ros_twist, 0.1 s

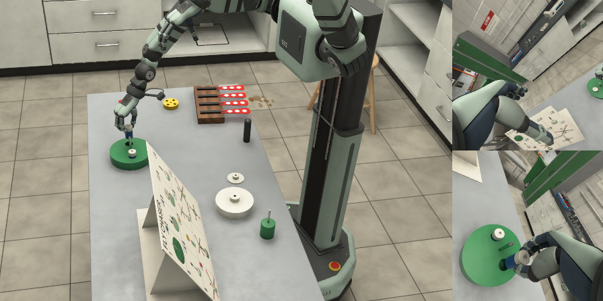R 620 -202 103, 0 0 -100, 95 32 -1, 18, tips 11 21 104, 20 53 106, 5 50 105, -9 36 47. L 530 54 539, 0 0 -100, -100 0 0, 81, tips 13 10 103, 18 -89 104, 3 -89 105, -11 -90 102. Base. Camera 1064 1405 1292, -36 -70 -61, -90 43 4

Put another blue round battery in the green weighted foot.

right_twist: {linear: {x: 0.002, y: 0.004, z: -0.027}, angular: {x: 0.00, y: 0.00, z: 0.00}}
right_gripper: {position: 0.004}
right_thumb: {thumb_x: 0.000, thumb_y: 0.000, thumb_z: 0.000}
right_index: {index_x: 0.000, index_y: 0.000, index_z: 0.000}
right_middle: {middle_x: 0.000, middle_y: 0.000, middle_z: 0.000}
right_ring: {ring_x: 0.000, ring_y: 0.000, ring_z: 0.000}
left_twist: {linear: {x: 0.000, y: 0.000, z: 0.000}, angular: {x: 0.00, y: 0.00, z: 0.00}}
left_gripper: {position: 0.081}
left_thumb: {thumb_x: 0.000, thumb_y: 0.000, thumb_z: 0.000}
left_index: {index_x: 0.000, index_y: 0.000, index_z: 0.000}
left_middle: {middle_x: 0.000, middle_y: 0.000, middle_z: 0.000}
left_ring: {ring_x: 0.000, ring_y: 0.000, ring_z: 0.000}
cmd_vel: {linear: {x: 0.000, y: 0.000}, angular: {z: 0.00}}
